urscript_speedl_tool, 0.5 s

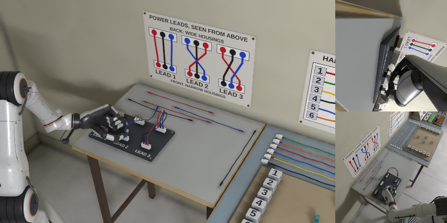R -235 1203 1303, 83 35 -44, 49 -5 87, 0, tips 24 57 155, 26 78 157, 9 64 88, -15 61 79, -32 60 72. Base. Camera 2030, -4 64 77, 100 6 0

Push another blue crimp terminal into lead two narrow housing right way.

speedl(in_tool([-0.003, 0.000, -0.006, 0.00, 0.00, 0.00]), a=5)
rq_move(245)
set_thumb([0.002, -0.015, 0.000])
set_index([-0.002, 0.019, -0.002])
set_middle([0.000, -0.007, 0.024])
set_ring([0.001, -0.008, 0.023])
set_little([0.002, -0.007, 0.016])
set_base([0.000, 0.000, 0.000])
